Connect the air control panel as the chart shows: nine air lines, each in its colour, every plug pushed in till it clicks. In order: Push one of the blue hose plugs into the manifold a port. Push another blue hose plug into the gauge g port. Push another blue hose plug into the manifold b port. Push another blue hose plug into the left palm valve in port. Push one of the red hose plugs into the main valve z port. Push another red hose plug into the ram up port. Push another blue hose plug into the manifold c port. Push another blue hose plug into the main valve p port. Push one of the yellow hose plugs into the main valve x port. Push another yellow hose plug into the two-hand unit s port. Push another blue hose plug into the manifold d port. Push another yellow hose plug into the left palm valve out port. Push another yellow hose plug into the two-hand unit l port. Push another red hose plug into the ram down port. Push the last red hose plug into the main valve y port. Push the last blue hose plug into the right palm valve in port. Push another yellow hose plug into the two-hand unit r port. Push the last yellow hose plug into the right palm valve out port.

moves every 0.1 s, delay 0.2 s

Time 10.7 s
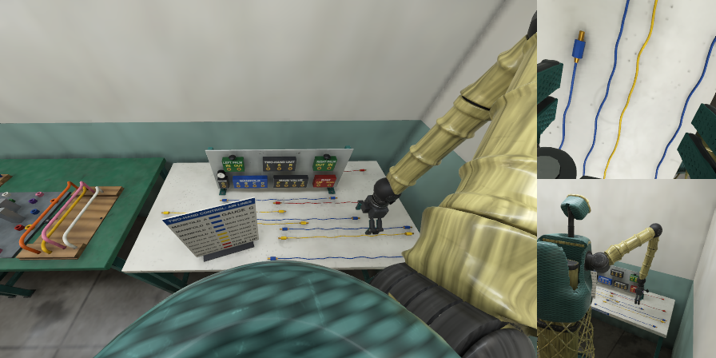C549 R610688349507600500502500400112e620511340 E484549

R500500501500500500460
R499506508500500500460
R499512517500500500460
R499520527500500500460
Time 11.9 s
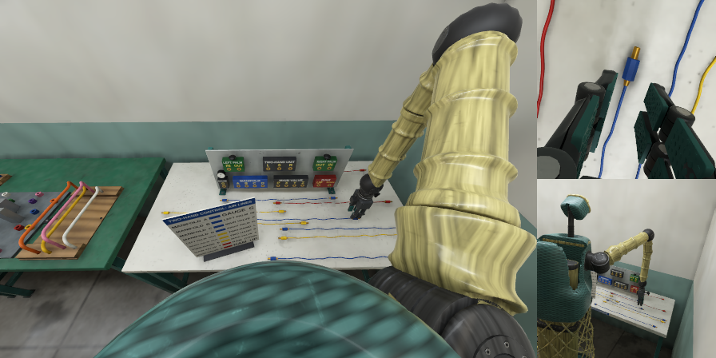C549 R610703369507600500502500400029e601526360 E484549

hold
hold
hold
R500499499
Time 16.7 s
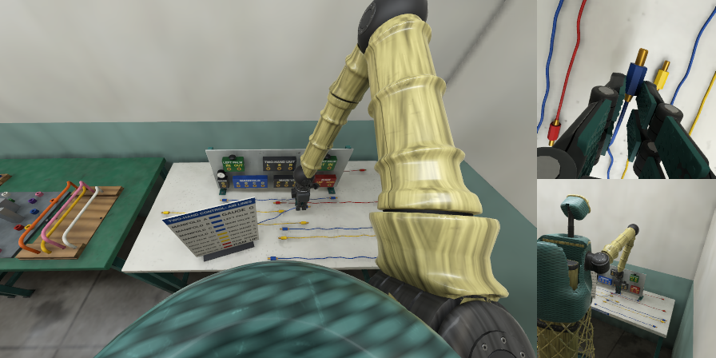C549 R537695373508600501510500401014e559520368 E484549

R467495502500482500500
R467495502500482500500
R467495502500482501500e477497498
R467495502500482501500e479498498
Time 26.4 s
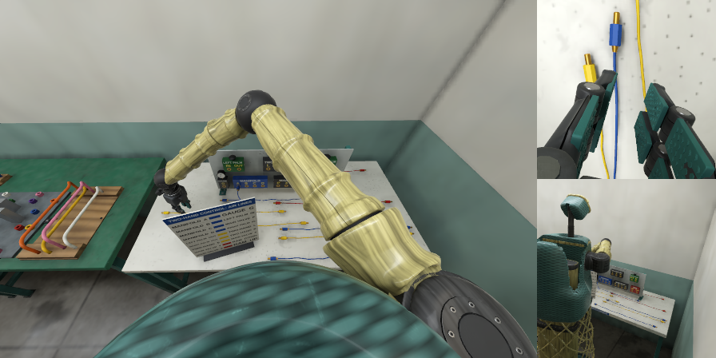C549 R389698369493600502530500595030e490569365 E484549

R486510495500492500500
R492509498500495500500
R497507498e499510500
R499503499e501505501
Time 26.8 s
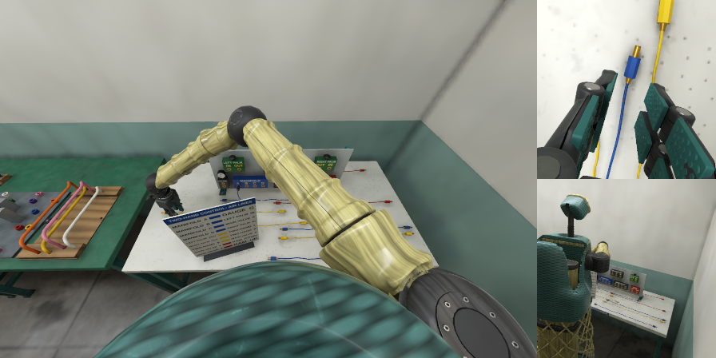C549 R382702367494600500516501599030e485577363 E484549

Re501501501
hold
hold
R500500501
R500501501500500500493
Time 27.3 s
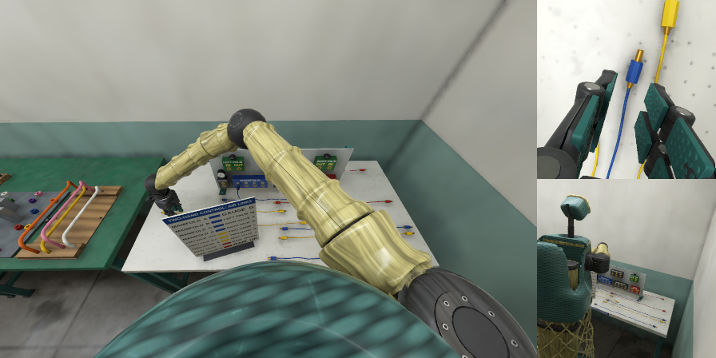C549 R381702367493600501516500599030e486578363 E484549

R501507501
R501514501
R501519501
R501520501
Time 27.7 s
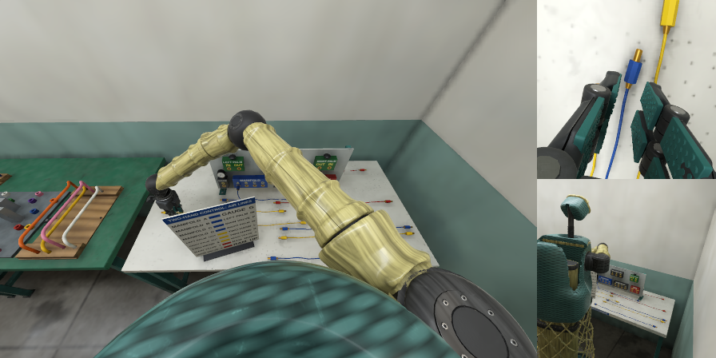C549 R381705367493600501516500599023e485580363 E484549

R500518501
R500515500
R500510500501499500500
R500507499
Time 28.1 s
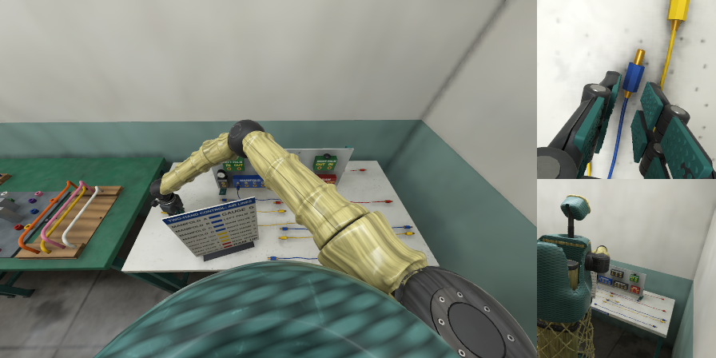C549 R382713368493600500516501599023e484587362 E484549

hold
hold
hold
R500500500500500500477
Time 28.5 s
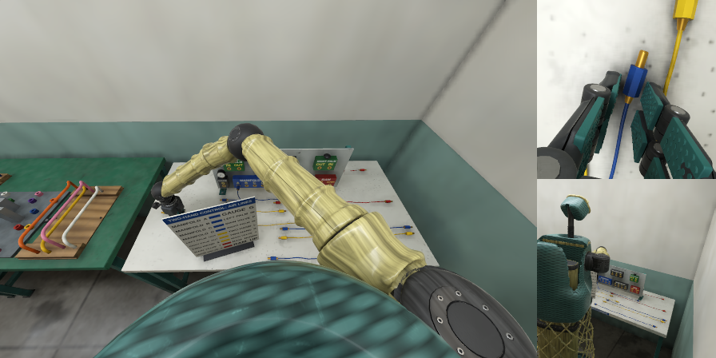C549 R382715367493600501515500599023e484588361 E484549

hold
hold
hold
hold
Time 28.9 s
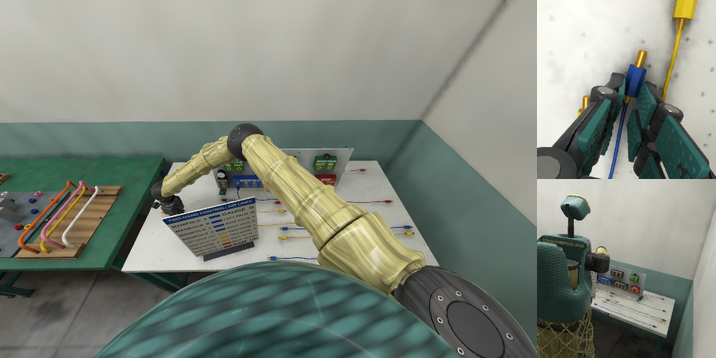C549 R382715367493600501515500599014e484588361 E484549

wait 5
R501500501
hold
R500500500
hold
hold
R501490500
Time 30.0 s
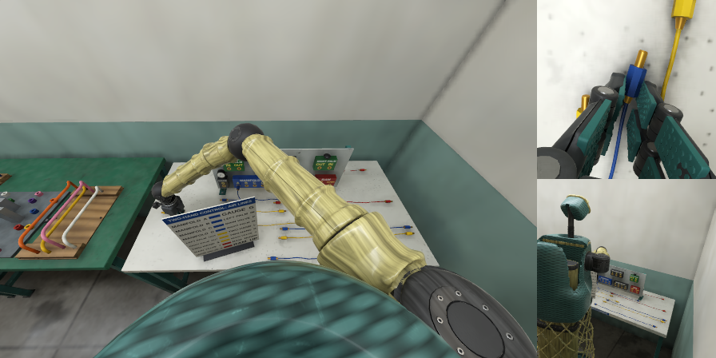C549 R382715368493600501515500599014e484588361 E484549

R504481500500501500500
R511476501500506500500
R518477501500510500500
R522481502499514500500
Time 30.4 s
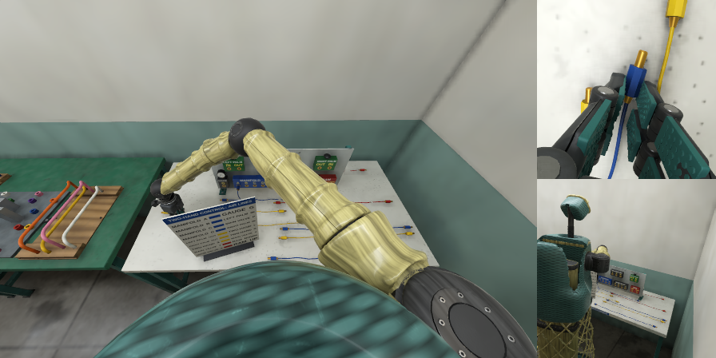C549 R384708368493600502519499598014e487582364 E484549

R524486502499517500500e514474507
R525488502500517500500
R525489502500517499500
R526491502499518499500
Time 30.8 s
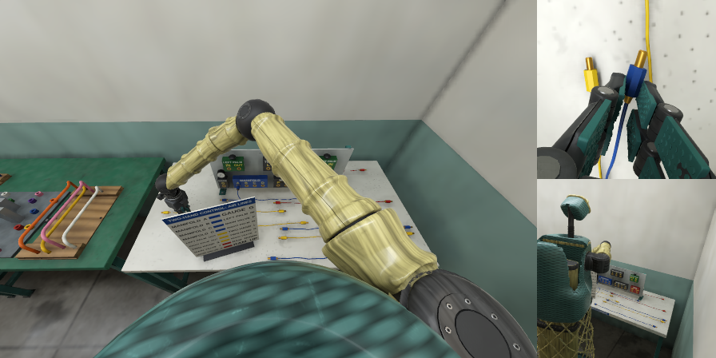C549 R394702369493600504542500591014e493570367 E484549

R526492502499518500500
R526492502500517500500
R526491502500517499500
R526491502500518499500e512479502
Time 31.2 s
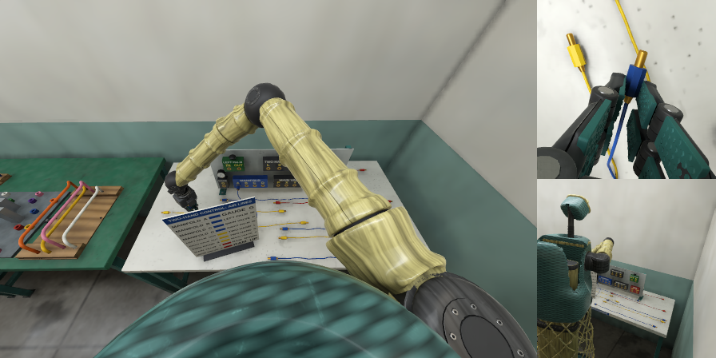C549 R406698369494600505565500576014e500561369 E484549

R525491501500518500500e511478501
R526492502500517500500e512480501
R526492502499517500500e513482501
R526491502499517500500
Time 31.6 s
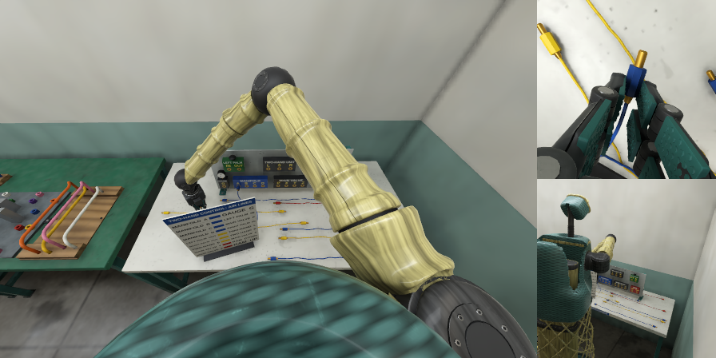C549 R418695370496600506583500556014e505552370 E484549

R526492501500517499500
R526493503500518499500
R526494505500518500500
R525497507500517500500
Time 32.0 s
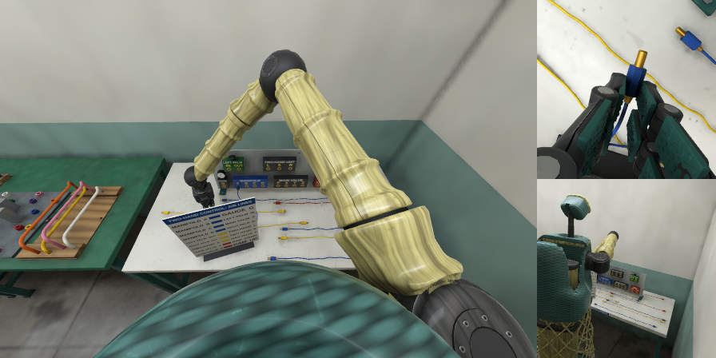C549 R429691372498600507595500531014e511544370 E484549

R523500510500515499500
R516503512499513499500e508498502
R509506512500510500500
R504508511500506500500
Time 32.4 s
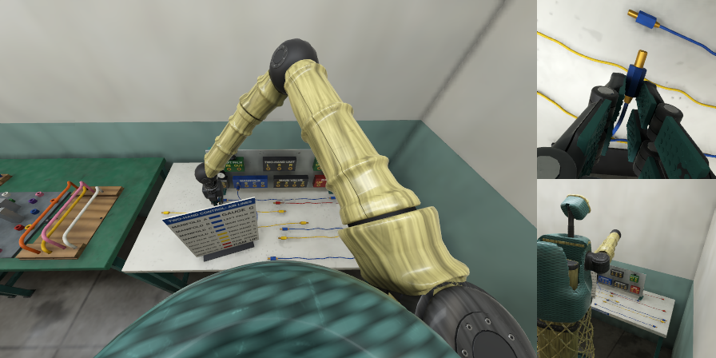C549 R439691376499600507600500508014e516541371 E484549

R501507509
hold
hold
hold
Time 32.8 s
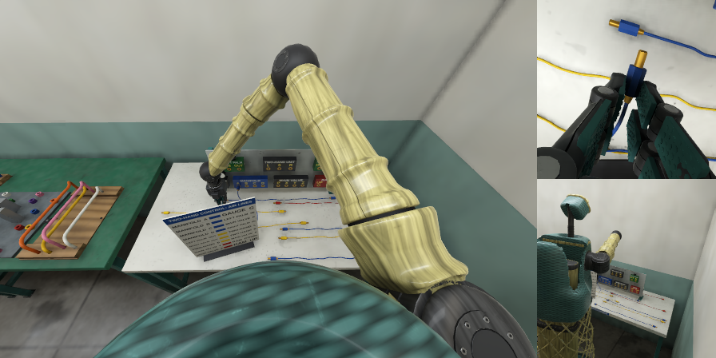C549 R440694380500600506600500502014e517543371 E484549

R500500500
hold
hold
R500500500
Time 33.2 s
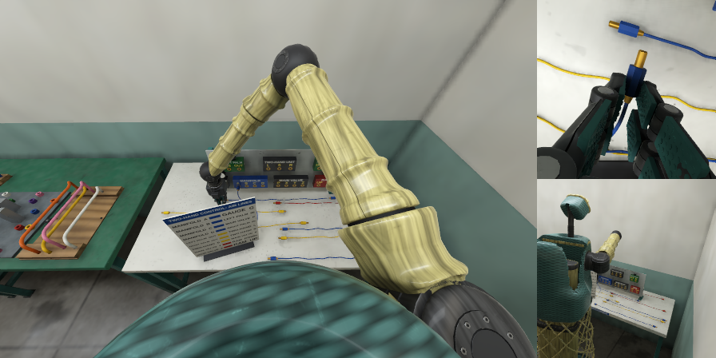C549 R440694380500600507600500502014e517543372 E484549

R499500500
hold
hold
hold
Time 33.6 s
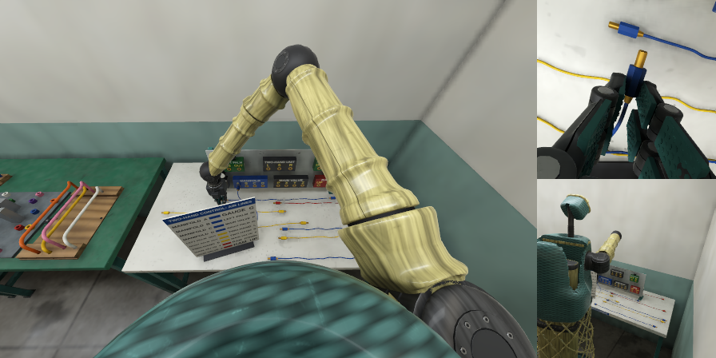C549 R440694380500600507600500502014e517544372 E484549

R499499506
R497498514
R496498517
R497499517
R498499515
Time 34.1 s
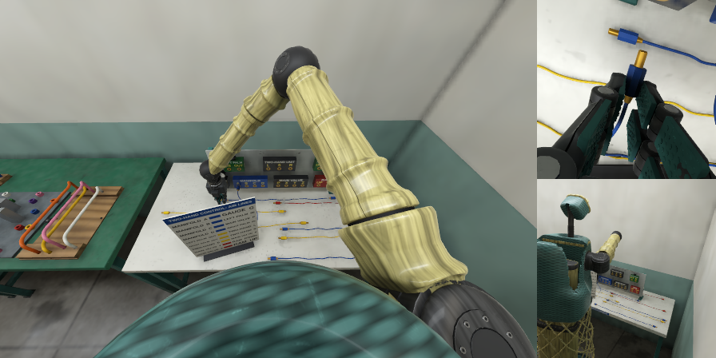C549 R439693384500600507600500502014e519546373 E484549

R499499512
R499500510
R499500509
R500500507
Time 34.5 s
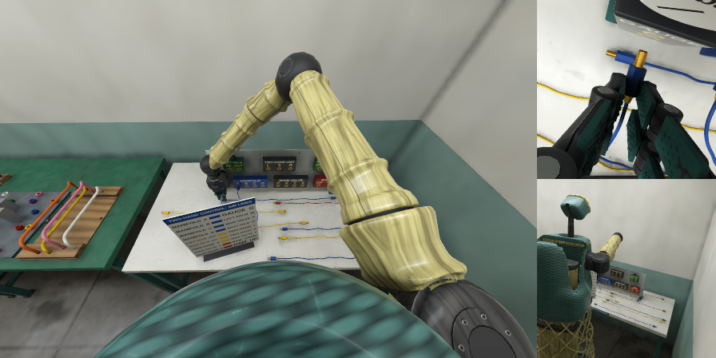C549 R438693390500600507600500502014e520548374 E484549

R500499506
R500499507
R500499509
hold
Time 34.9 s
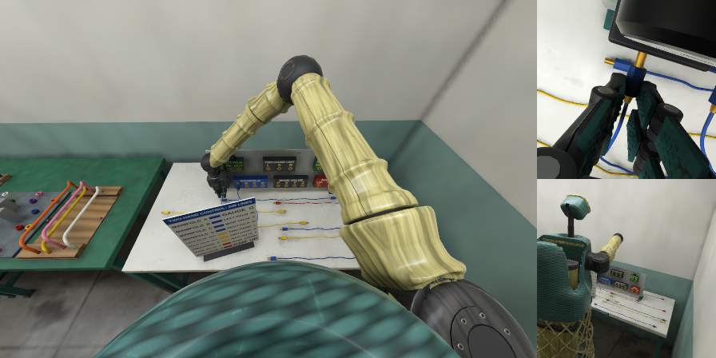C549 R438693392500600506600500502014e521550375 E484549

hold
R500500504e494493497
R501500499
R501499496
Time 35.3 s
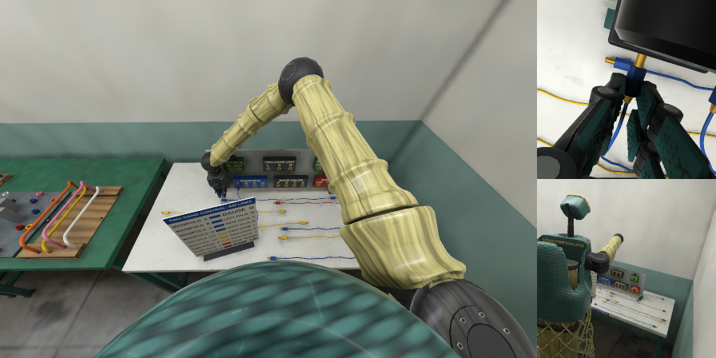C549 R438693393500600505600500502014e521550375 E484549

R500498495
R500498496
R499499498
hold
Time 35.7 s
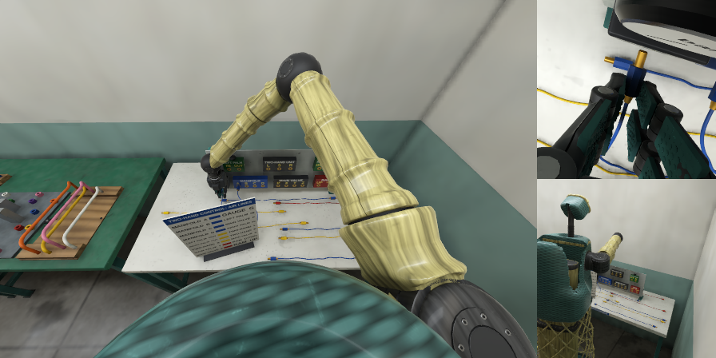C549 R438693391500600507600500502014e520547374 E484549

hold
hold
hold
hold
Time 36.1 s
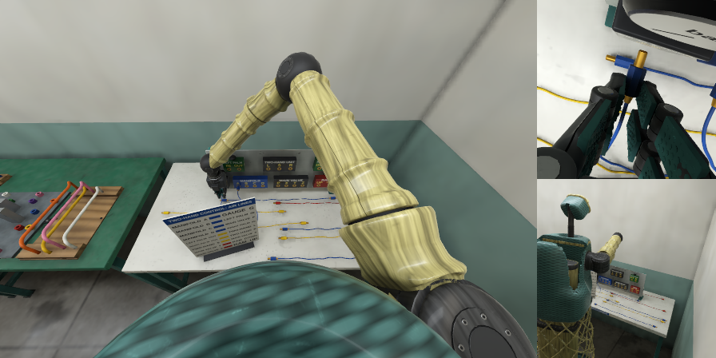C549 R438693391500600507600500502014e520548373 E484549

R501499499
hold
hold
hold
R500500501
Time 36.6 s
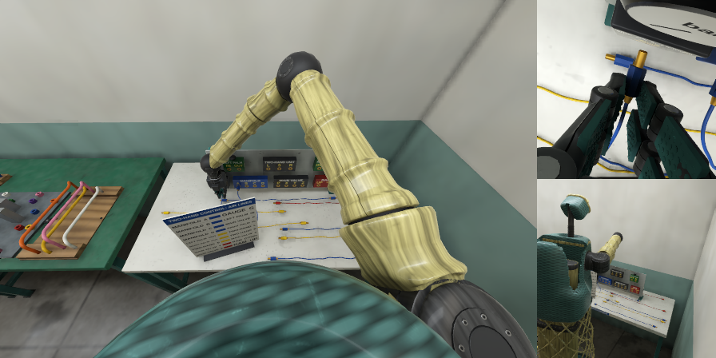C549 R438693390500600507600500502014e520547373 E484549

R499501502
R499500502
R500500502
R500500503
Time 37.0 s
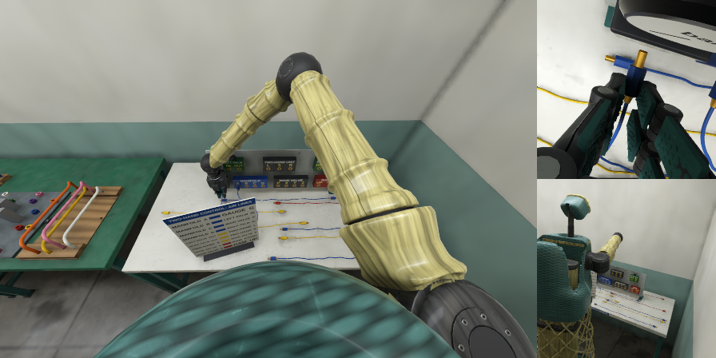C549 R438693391500600507600500502014e520548374 E484549

R500500503
R500499504
R500499504
R500499504
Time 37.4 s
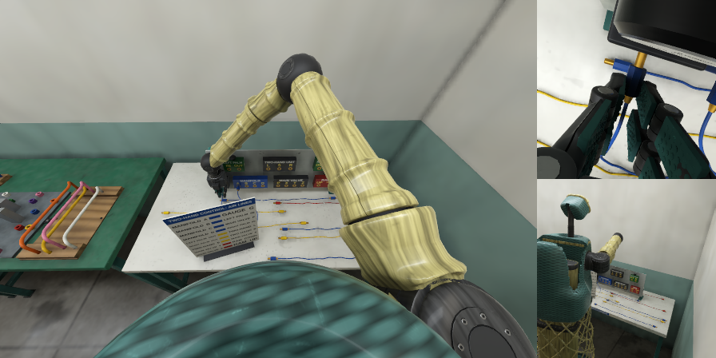C549 R438693392500600507600500502014e521548374 E484549

R500499504
R500499504
hold
hold
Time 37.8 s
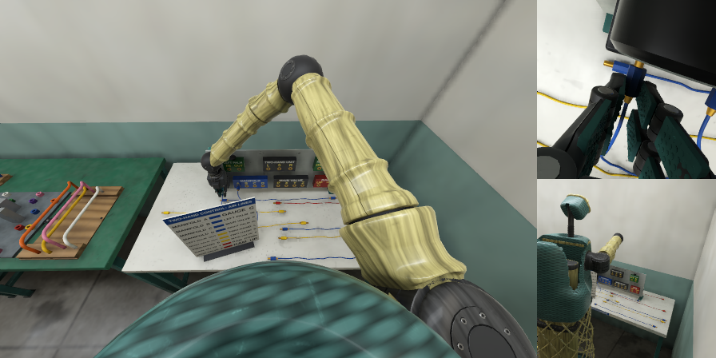C549 R438693393500600506600500503014e521549374 E484549

R500499504505500500500
R500499505509500500500
R500498506507501500500
R500496508
R501496511
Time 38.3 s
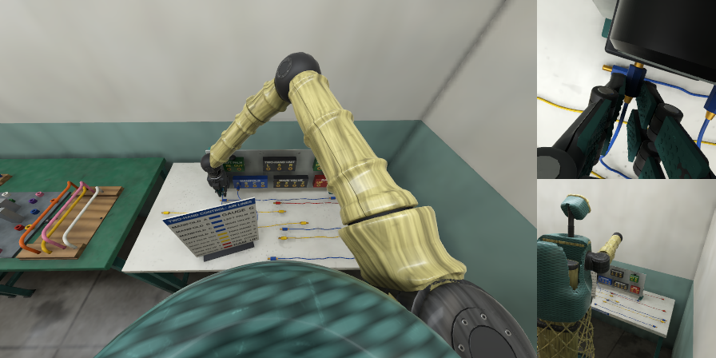C549 R438694394500599512600500503014e517546372 E484549

R501497512
R500497511
hold
R500497504
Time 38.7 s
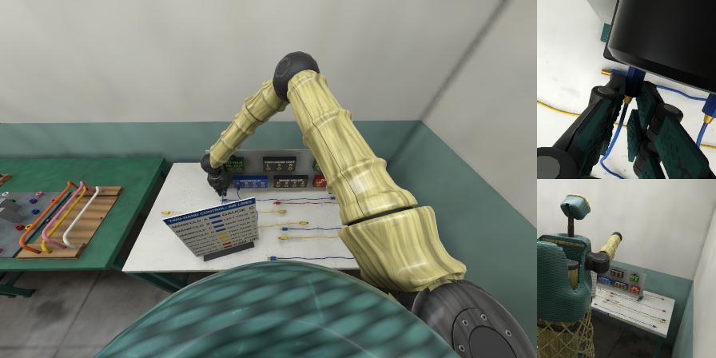C549 R438693395500599512600500503014e518547373 E484549

R501497501
R501497499
R501497497
hold
